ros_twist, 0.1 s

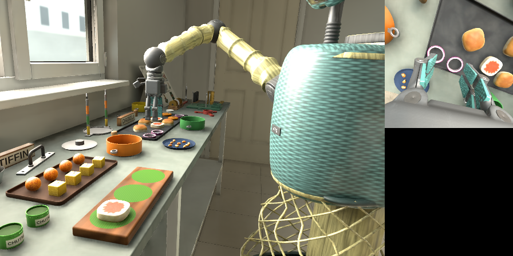R 601 -301 91, 0 0 -100, -30 -95 0, 63. Camera 640 855 331, -17 -95 -24, -99 16 5

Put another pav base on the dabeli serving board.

twist: {linear: {x: -0.042, y: -0.248, z: -0.065}, angular: {x: 0.01, y: -0.03, z: -0.50}}
gripper: {position: 0.063}
